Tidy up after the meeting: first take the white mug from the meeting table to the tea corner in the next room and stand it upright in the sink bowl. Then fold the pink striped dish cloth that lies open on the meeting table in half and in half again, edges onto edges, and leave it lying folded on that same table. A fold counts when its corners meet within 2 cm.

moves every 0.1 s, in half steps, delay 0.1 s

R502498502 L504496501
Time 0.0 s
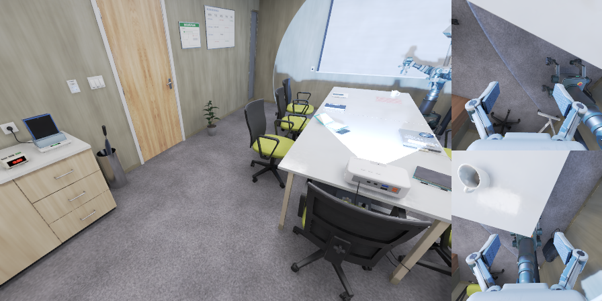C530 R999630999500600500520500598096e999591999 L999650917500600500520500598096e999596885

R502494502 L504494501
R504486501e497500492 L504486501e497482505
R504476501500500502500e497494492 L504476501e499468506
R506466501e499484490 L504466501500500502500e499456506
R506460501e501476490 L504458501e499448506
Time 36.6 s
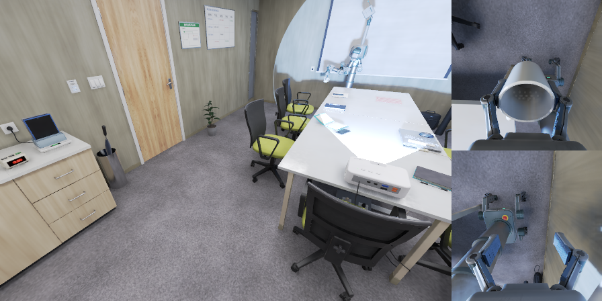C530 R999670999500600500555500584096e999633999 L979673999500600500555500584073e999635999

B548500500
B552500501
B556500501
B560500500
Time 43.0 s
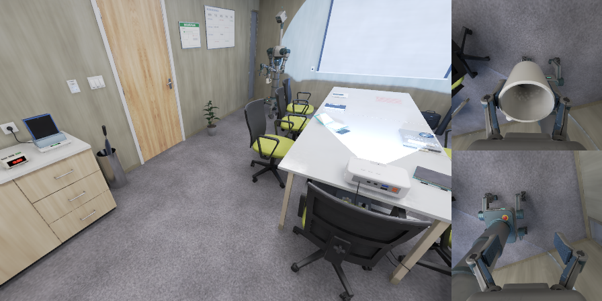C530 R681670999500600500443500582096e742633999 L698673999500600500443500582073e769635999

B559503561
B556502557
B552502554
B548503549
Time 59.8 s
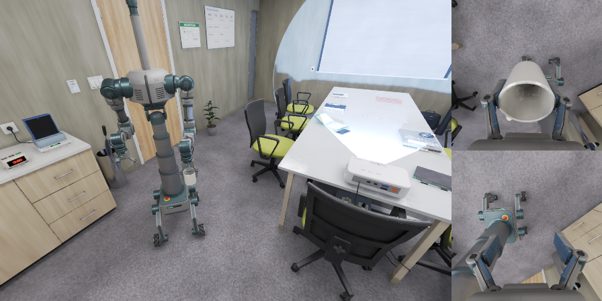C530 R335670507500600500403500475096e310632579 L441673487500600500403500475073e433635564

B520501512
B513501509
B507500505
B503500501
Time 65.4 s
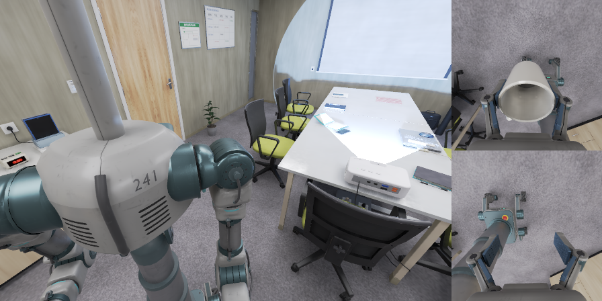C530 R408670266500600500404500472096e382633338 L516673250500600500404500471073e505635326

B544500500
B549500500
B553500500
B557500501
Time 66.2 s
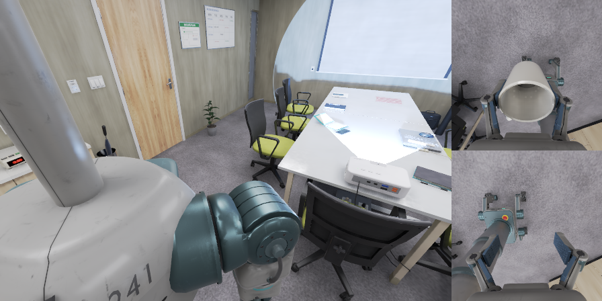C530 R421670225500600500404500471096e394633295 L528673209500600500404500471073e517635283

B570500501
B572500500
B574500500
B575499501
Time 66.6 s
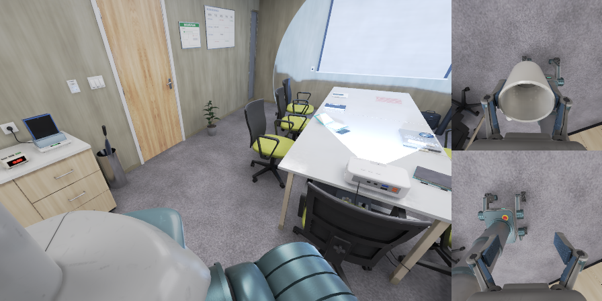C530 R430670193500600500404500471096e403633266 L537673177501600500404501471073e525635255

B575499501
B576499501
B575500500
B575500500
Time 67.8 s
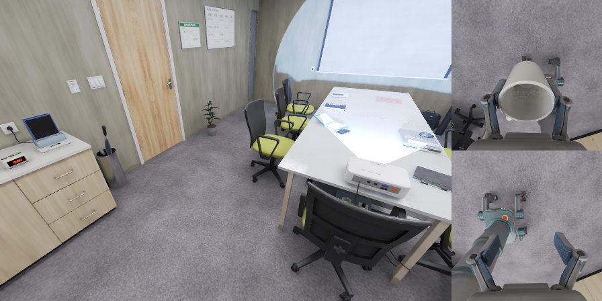C530 R457670103500600500404500471096e429632176 L564673088500600500404501470073e552635166

B555499501
B551500500
B547500500
B543500500
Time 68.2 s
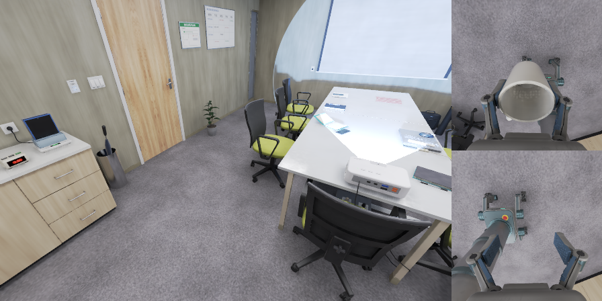C530 R463670083500600500404500471096e436632153 L571673068500600500405500470072e559635143

B538500500
B533500500
B528499501
B523499501
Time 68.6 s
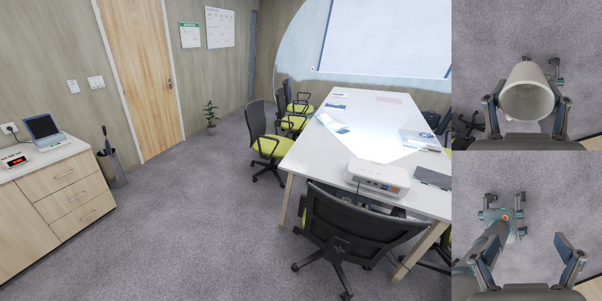C530 R469670066500600500404500471096e441632137 L576673050500600500405500470072e564635127

B518500500
B513500500
B507500500
B503500499
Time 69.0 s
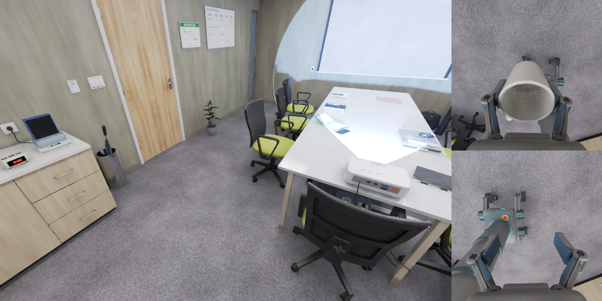C530 R471670056500600500404500470096e443632129 L579673041500600500405501470072e566635119

B504500497
B509500494
B515500491
B522500487
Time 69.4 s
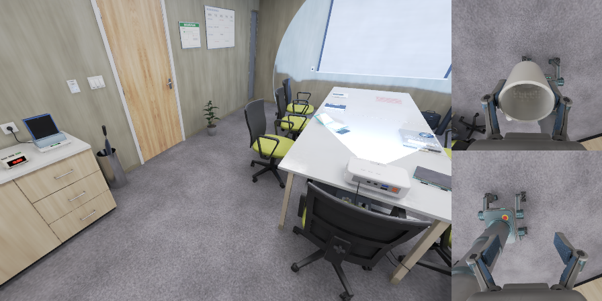C530 R471670055500600500404500471096e444632127 L579673040501600500404500471072e567635116

B528500483
B533499479
B538499476
B544499473
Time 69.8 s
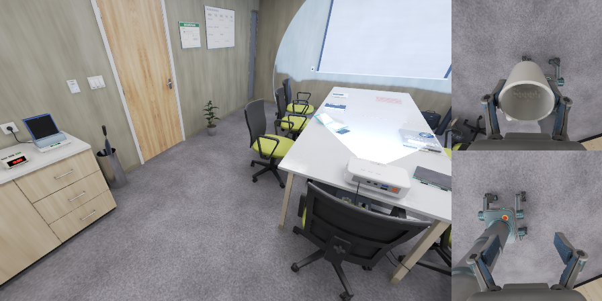C530 R471670046500600500403500476096e447633120 L578673024500600500403500476072e569635102

B548499469
B553498466
B557498464
B561498462
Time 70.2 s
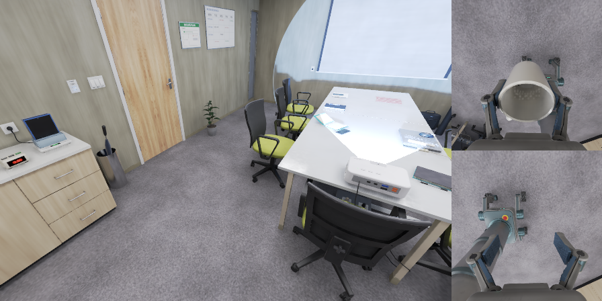C530 R470670032500600500401500484096e452633106 L574673003500600500401500483072e572635077

B564498460
B567497458
B569497456
B571497455
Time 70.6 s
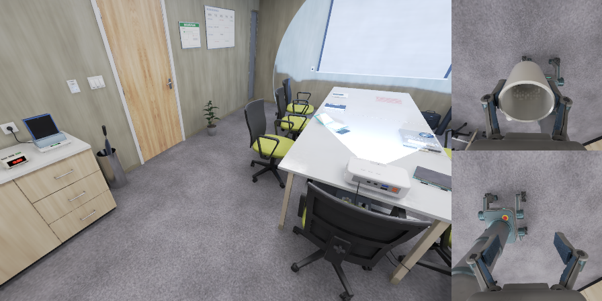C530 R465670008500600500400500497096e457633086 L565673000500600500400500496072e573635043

B573497454
B574497453
B575497453
B575497453
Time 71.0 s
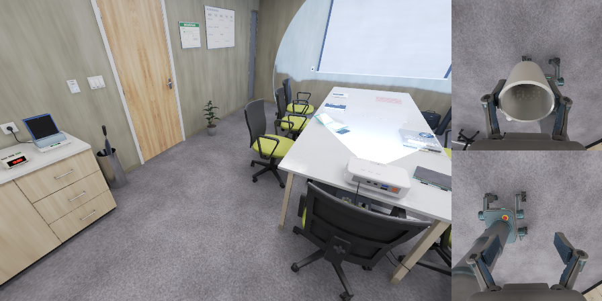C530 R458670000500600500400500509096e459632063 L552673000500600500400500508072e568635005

B574497454
B573497454
B572497454
B570497456
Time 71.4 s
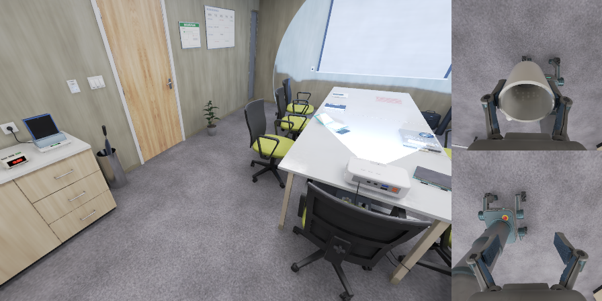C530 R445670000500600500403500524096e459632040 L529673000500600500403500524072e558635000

B567497458
B565497459
B562498461
B558498463
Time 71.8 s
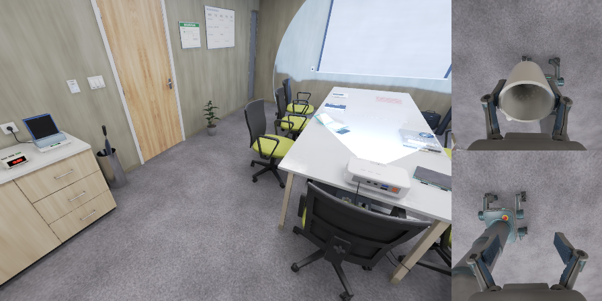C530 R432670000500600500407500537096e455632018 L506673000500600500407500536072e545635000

B553498466
B550498469
B545499472
B540499475
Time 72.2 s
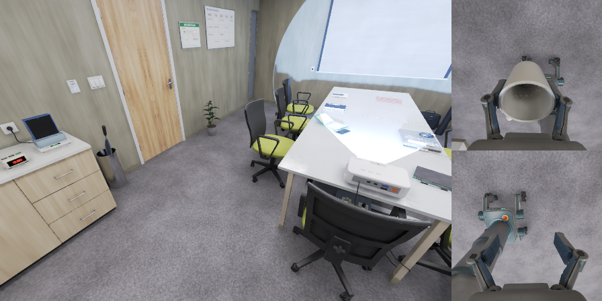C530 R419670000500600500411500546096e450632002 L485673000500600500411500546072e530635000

B534499478
B529500481
B523500485
B518500489
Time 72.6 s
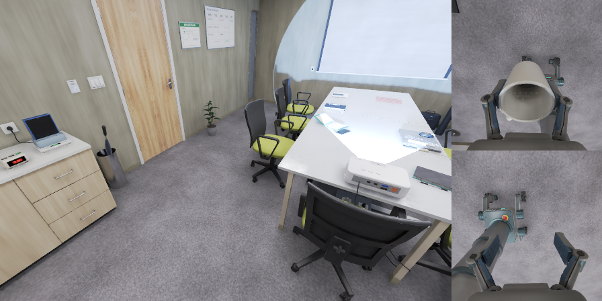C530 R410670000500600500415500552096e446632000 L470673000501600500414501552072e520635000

B512500493
hold
hold
hold
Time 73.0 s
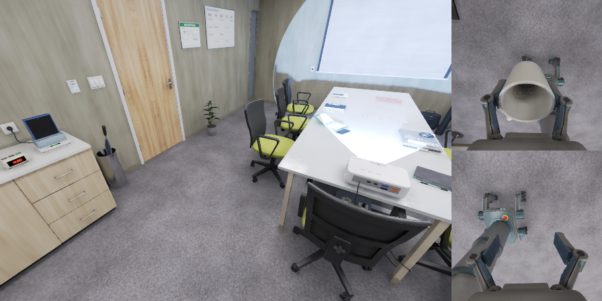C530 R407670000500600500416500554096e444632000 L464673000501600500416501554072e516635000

hold
hold
hold
hold
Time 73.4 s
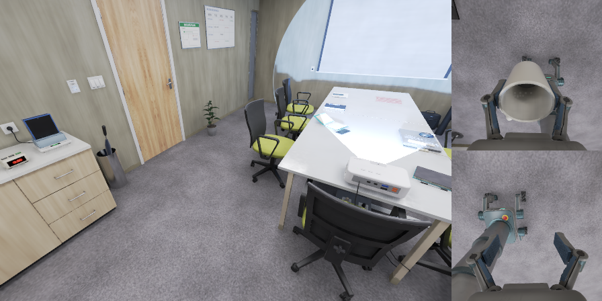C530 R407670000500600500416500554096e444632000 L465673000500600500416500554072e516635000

hold
E503500
E519498
E546495
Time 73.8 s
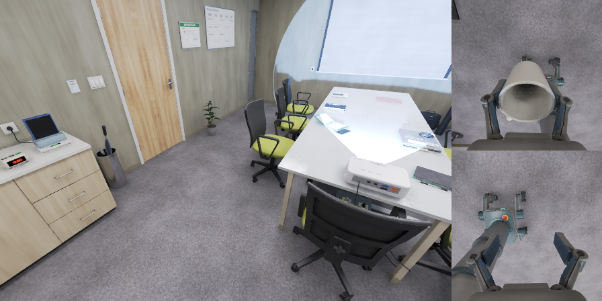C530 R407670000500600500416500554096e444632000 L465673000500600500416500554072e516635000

E579492
E610488
E635486
E650484
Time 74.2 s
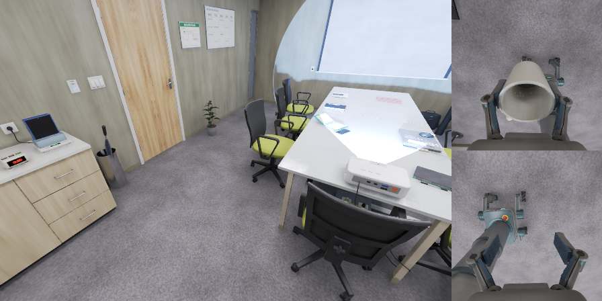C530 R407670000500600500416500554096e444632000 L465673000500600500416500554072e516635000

E654484
E648484
E630486
E604489
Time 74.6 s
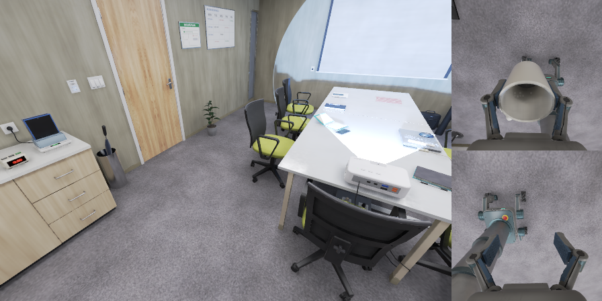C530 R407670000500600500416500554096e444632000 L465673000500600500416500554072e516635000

E569493
hold
hold
hold
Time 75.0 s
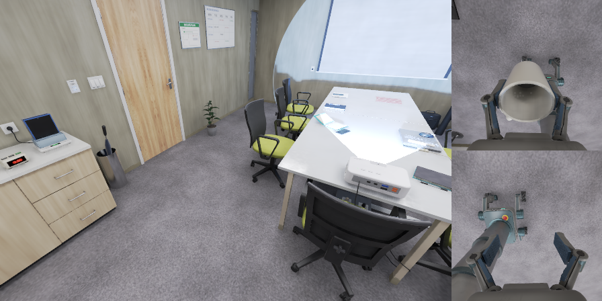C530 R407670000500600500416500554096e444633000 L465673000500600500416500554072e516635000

hold
hold
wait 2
B502500500
B507499500
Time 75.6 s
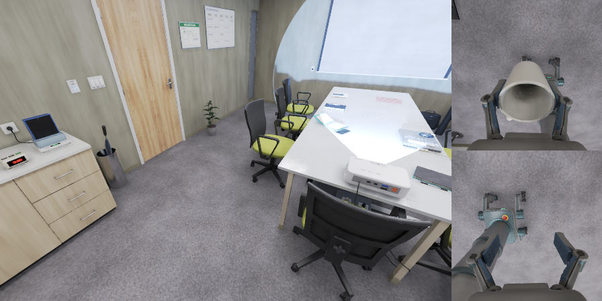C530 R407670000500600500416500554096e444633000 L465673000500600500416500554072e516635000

B516498500
B525497500
B533496500
B540494500
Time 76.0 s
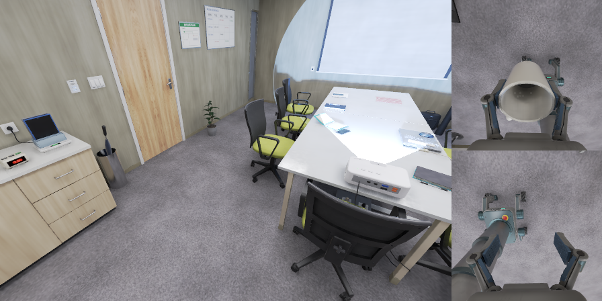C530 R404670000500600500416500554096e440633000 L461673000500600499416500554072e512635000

B548494499
B554493499
B559493500
B563492500
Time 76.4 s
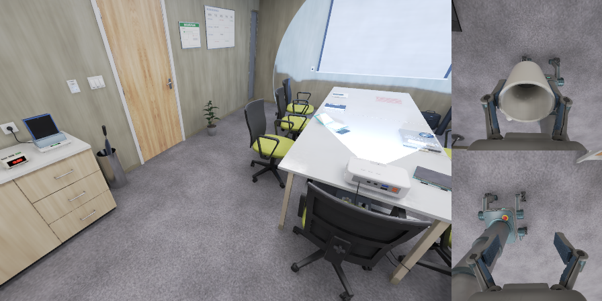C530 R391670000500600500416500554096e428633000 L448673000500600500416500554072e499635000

B567492499
B569491499
B571491500
B571491500
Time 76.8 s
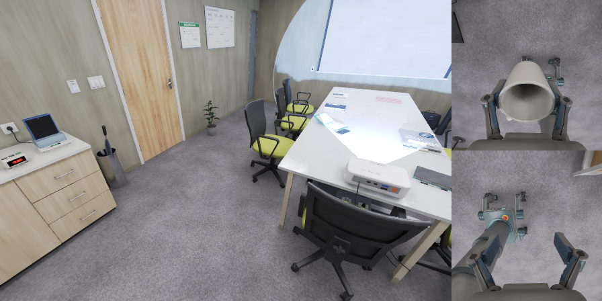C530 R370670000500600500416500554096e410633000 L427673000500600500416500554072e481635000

B570491499
B568491499
B565492500
B561492500
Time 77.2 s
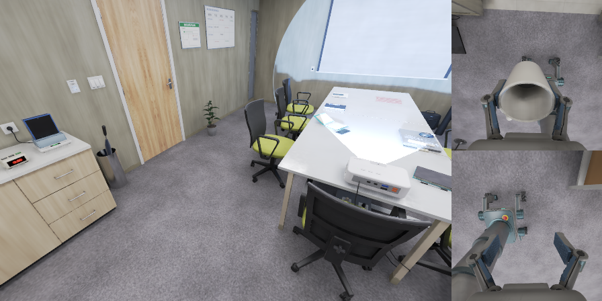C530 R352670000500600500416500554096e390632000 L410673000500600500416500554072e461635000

B556493500
B551493499
B544494499
B536495500
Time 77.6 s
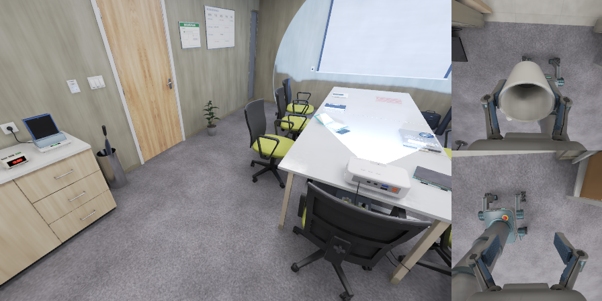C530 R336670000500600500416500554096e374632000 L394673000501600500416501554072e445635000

B529497500
B521498500
B512498500
B505499500
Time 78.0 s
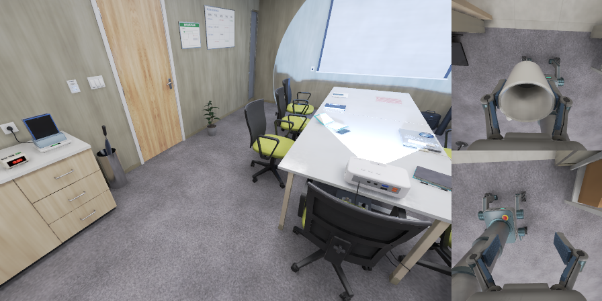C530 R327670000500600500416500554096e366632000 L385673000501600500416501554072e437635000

B503500500
B506500500
B510500500
B515500500
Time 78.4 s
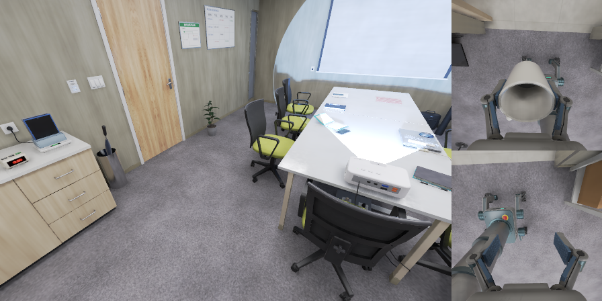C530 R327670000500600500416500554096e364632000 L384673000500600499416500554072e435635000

B519500500
B523500500
B527500500
B531500500
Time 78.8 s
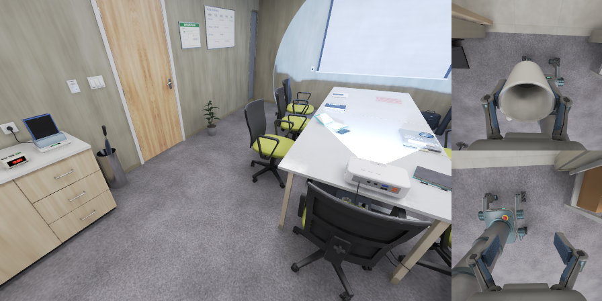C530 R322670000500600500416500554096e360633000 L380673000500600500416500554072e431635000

B535500501
B538500501
B542500500
B545500500
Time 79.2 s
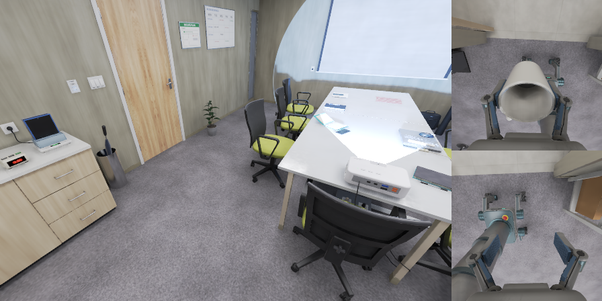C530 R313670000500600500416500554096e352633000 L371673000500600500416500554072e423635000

B549500500
B552500501
B555500501
B558500500
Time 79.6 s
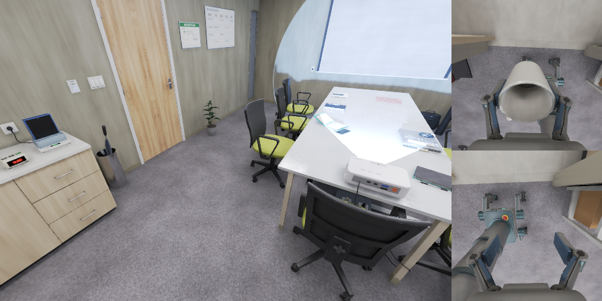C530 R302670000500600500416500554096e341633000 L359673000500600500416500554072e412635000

B560500500
B562500500
B565500501
B568500501
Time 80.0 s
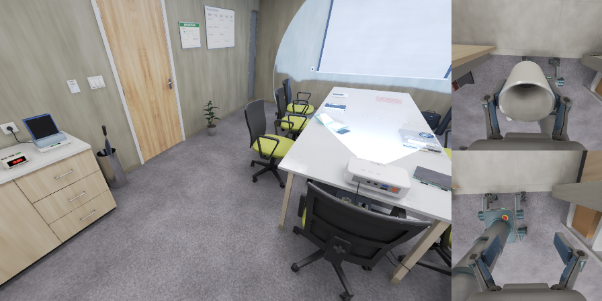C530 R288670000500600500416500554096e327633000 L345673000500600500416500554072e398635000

B569500501
B571500500
B572500500
B574500500
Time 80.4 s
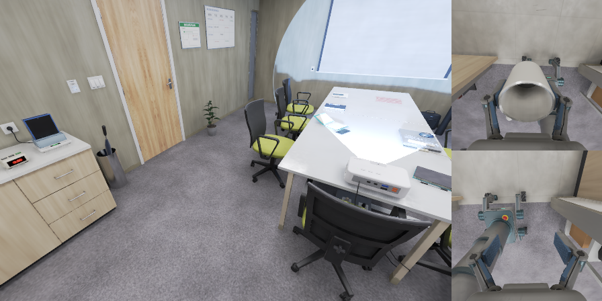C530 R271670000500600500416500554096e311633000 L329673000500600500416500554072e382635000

B575500501
B576500501
B576500501
B577500500
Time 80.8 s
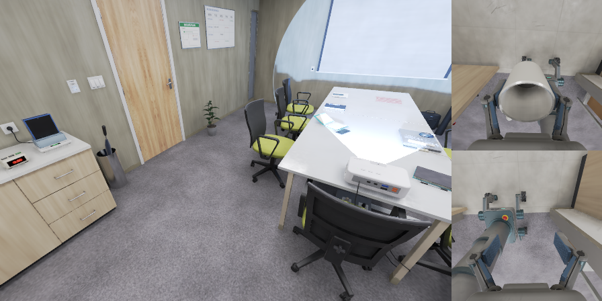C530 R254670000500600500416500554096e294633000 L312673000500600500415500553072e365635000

B577500500
B577501501
B576501501
B576500501
